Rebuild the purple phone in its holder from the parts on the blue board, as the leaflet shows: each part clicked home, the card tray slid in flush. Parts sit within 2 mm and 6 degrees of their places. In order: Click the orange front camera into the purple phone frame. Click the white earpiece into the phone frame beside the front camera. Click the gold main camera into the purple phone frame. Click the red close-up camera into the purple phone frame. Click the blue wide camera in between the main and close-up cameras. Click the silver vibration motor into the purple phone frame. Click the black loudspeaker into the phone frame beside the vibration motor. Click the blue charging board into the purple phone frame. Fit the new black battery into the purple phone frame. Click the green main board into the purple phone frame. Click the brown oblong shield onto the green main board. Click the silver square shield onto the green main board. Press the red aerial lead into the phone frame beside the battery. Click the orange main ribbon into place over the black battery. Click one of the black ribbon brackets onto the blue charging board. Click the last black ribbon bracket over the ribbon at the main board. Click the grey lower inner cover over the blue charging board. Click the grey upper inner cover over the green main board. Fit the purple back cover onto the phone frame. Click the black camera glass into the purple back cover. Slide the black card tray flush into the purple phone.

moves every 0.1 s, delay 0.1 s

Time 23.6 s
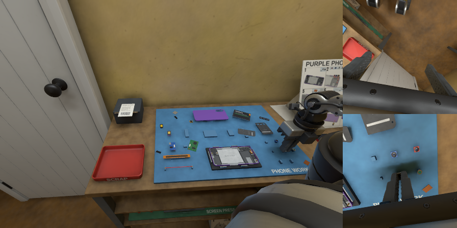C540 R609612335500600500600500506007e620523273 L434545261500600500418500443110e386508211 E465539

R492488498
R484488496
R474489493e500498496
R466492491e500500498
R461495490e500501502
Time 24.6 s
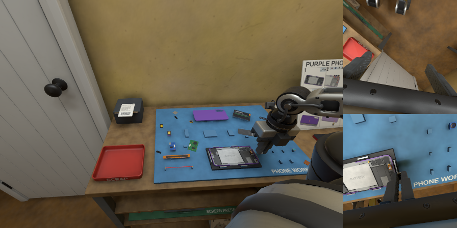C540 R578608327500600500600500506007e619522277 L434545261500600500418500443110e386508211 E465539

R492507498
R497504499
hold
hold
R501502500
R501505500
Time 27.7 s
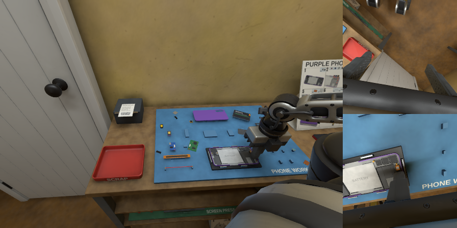C540 R576612327500600500600500506000e619523279 L434545261500600500418500443110e386508211 E465539

hold
hold
R501499499
R500494500
R493489506500496500500
R486488513500490500500
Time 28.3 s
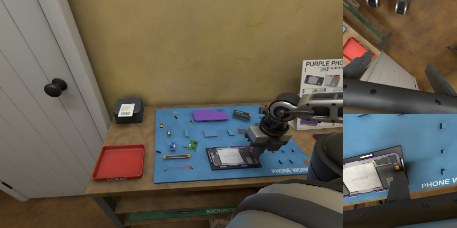C540 R576610327500600500600500507000e618523279 L434545261500600500418500443110e385508211 E465540

R477491523500480500500
R470494530500472500523
R464496535500467500500
R462497537500465500500
R461498538501464500500
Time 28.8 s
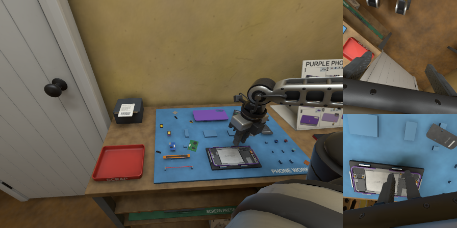C540 R558606344500600499582500558023e611529300 L434545261500600500418500443110e386508211 E465539

R461499538501464500500
R461500538500464500500
R461501538500464500500
R461503538501464500500e462509534
R462504537501464500500
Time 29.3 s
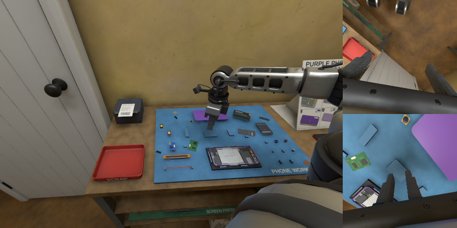C540 R537606365500600500526500597023e592537322 L434545261500600500418500443110e386508211 E465539

R468505532501465500500
R476507523500469500500
R485508515500477501500
R492507508501486501500
R497504503501493500500
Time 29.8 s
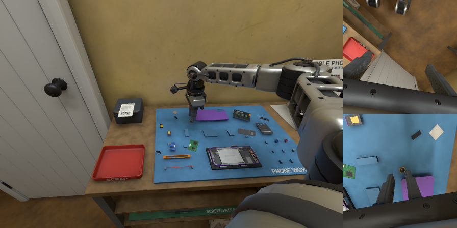C540 R525609377500600500478500598023e578540330 L434545261500600500418500443110e386508211 E465539

hold
hold
R501505500
R501510500
R501512500
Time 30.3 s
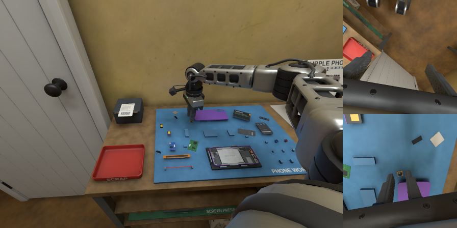C540 R525611377500600500474500597023e577541330 L434545261500600500418500443110e386508211 E465539

R500510499
R500507499
R500504500
hold
hold
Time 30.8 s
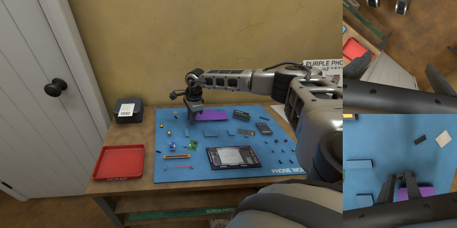C540 R525615377500600500474500597023e577542330 L434545261500600500418500443110e386508211 E465539

R500500500500500500487
hold
hold
R500500500500500500497
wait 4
R500493500
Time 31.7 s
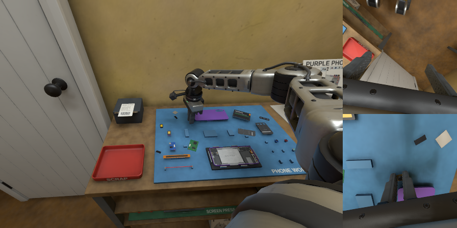C540 R525615377500600500474500597012e577542330 L434545261500600500418500443110e386508211 E465539

R501486499
R506484495500505500500
R513486490500511500500
R522489483500521500500
R530491476500530500500
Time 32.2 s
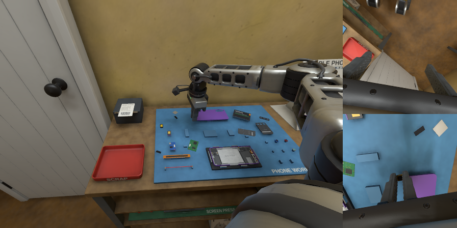C540 R530608372500600501492499600012e585539326 L434545261500600500418500443110e386508211 E465539

R535493472499534500500
R537495470499535500500
R537498470500535500500
R537499470500534500500
R538500470499534500500
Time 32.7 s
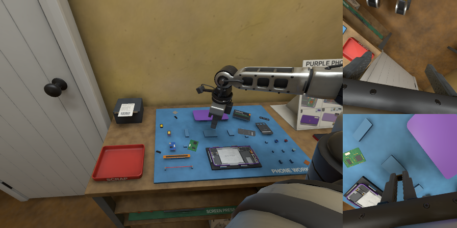C540 R551606356500600501555499584012e604533310 L434545261500600500418500443110e386508211 E465539

R537501470499535500500
R537502470500535500500
R536503471500534500500e520490462
R531505475499534500500
R523506481500533501500
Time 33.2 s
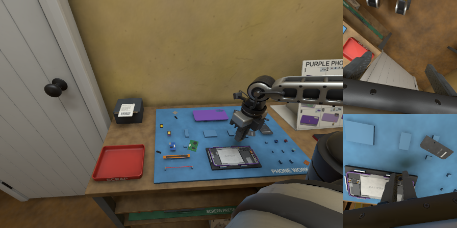C540 R571608339500600500597500526012e616527290 L434545261500600500418500443110e385508211 E465539

R516507487500525500500
R508506493499515500500
R503504498499507500500
hold
hold
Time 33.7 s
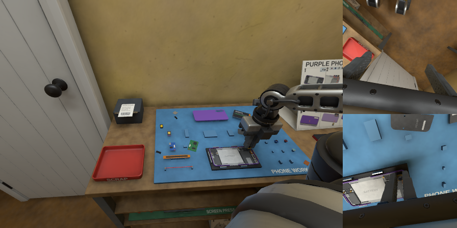C540 R575610337500600500600500506012e617525286 L434545261500600500418500443110e386508211 E465539

hold
R500502500
R500504500
R500505500
R500504500
hold
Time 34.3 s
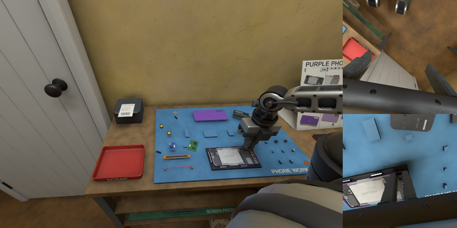C540 R575612337500600500600500506012e617526287 L434545261500600500418500443110e386508211 E465539

R500500500501500500506
hold
hold
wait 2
R500497500
R500494500
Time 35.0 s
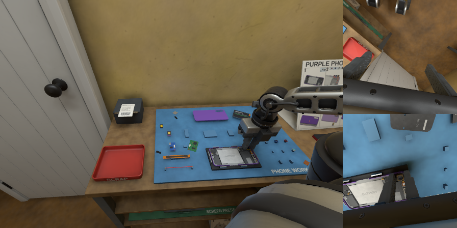C540 R575611337500600501600500506018e617525286 L434545261500600500418500443110e386508211 E465539

hold
R500499501
R500500501500500500482
R500500501
hold
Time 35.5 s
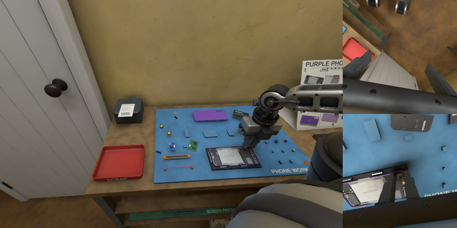C540 R575610337500600500600500506018e617525286 L434545261500600500418500443110e386508211 E465539

hold
hold
hold
hold
R500503500
R500505500
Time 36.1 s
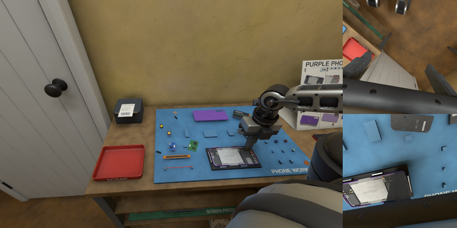C540 R575611337500600501600500506000e617525286 L434545261500600500418500443110e386508211 E465539

R501506499
R501506499
R501506499
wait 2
R501500499
R502495499499499499500
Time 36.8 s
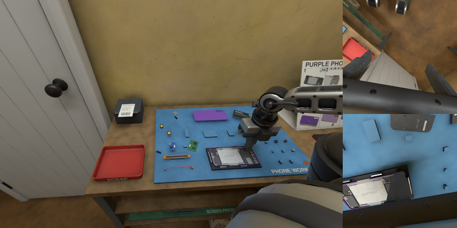C540 R575611337500600501600500506000e617525287 L434546261500600500418500443110e386508211 E465539

R506490501500495499500
R512488503500490500500
R522490505500480500500e503499488
R532493507500470500519e504499485
R538496508500465500500e503498487
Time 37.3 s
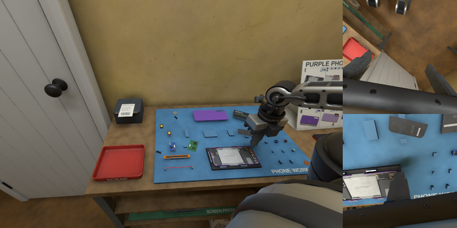C540 R585606339500600500594500535003e618524281 L434545261500600500418500443110e386508211 E465540

R540498508500462500500e502497490
R541499509500461500500e501499494
R542500509500461500500e501501496
R542502509500462500500e501503497
R540504509500462500500e500504502
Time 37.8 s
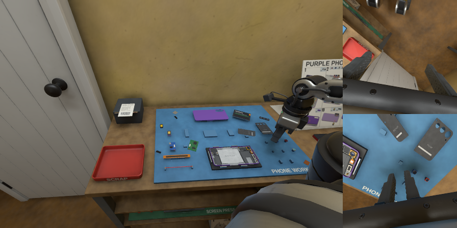C540 R607606344499600500547500588019e619524278 L434545261500600500418500443110e386508211 E465539

R533507507500463499500e500506503
R525508506501466499500
R516507504500475500500
R508506502500485500500
R503504501500493500500
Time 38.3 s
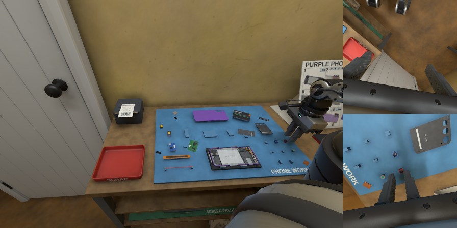C540 R620610347499600500496500600019e619527280 L434546261500600500418500443110e385508211 E465539

hold
hold
hold
R500504500
R500507501
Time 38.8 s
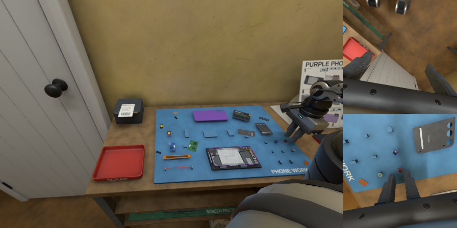C540 R620612347499600500495500600019e619527281 L434546261500600500418500443110e385508211 E465539

R500507502
R500506501
R500505500
R500503500
hold
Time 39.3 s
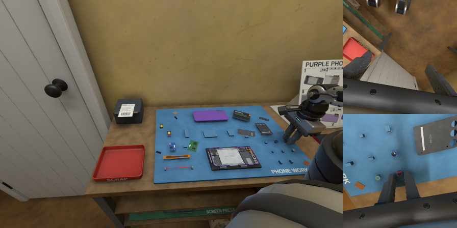C540 R620614347499600500495500600019e618528282 L434546261500600500418500443110e386508211 E465539

hold
R500500500500499500489
hold
hold
R500500500500500500497
hold
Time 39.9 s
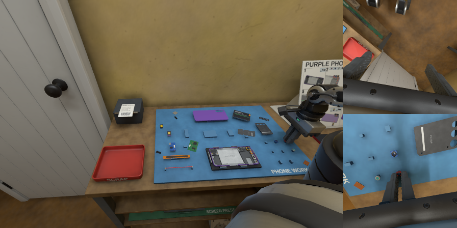C540 R620614347499600500494500600008e618528282 L434546261500600500418500443110e386508211 E465539

hold
R500497500
R499493500
R495490499
R489488497
R479488495
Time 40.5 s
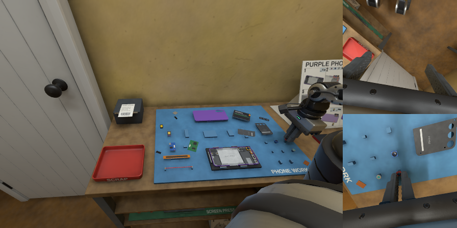C540 R618611347499600500494500600008e619526280 L434546261500600500418500443110e385508211 E465539

R468490493
R459492490e501498494
R454494489e500499498
R452497490e499499503
R452499489e499502506
